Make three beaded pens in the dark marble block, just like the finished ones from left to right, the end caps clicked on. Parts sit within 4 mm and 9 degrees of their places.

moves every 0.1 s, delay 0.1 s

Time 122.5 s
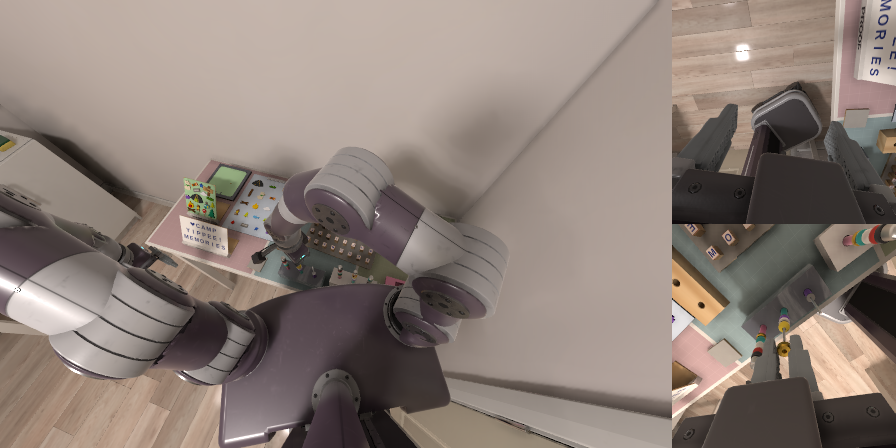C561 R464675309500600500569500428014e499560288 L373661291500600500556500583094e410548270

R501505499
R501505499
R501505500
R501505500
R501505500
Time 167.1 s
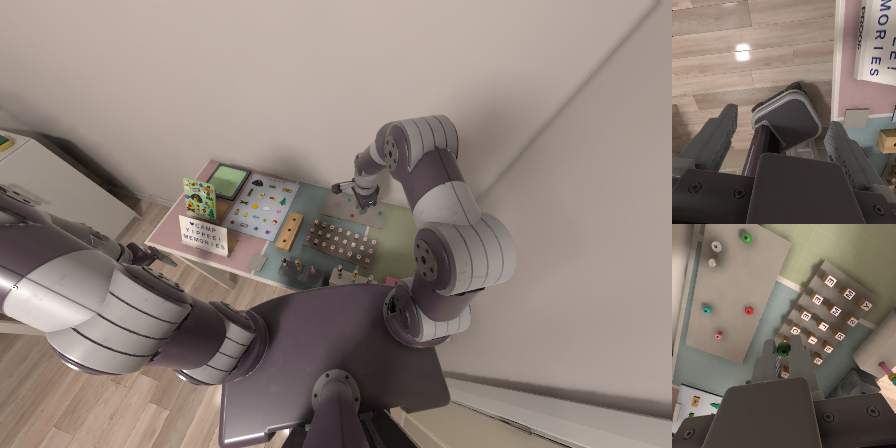C561 R513674352500600501534501406015e525563309 L373660291500600500556500583094e409547270

R466489455499498500500
R465494454499498501500
R465498453499498501500
R465500453499498501500
R464500453
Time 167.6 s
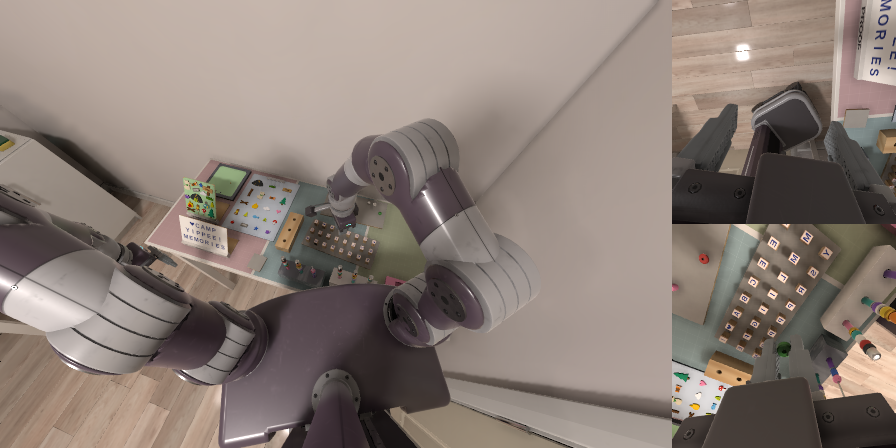C561 R495671329501600501537501407015e517557295 L373660291500600500556500583094e409547270

R464500453499498501500
R466500454
R470500459
R475501466498499502500
R484505477
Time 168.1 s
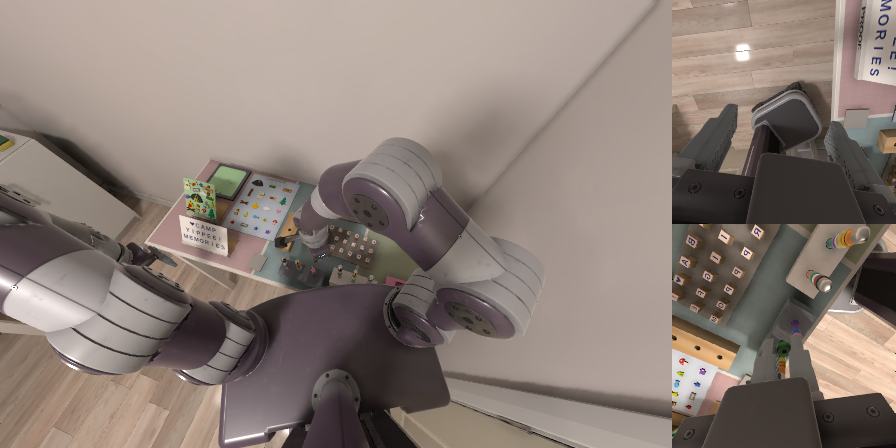C561 R479671308501600501539501408015e509556285 L373660291500600500556500583094e409546270

R492508488499499501500
R497506496
hold
hold
hold
R501500499
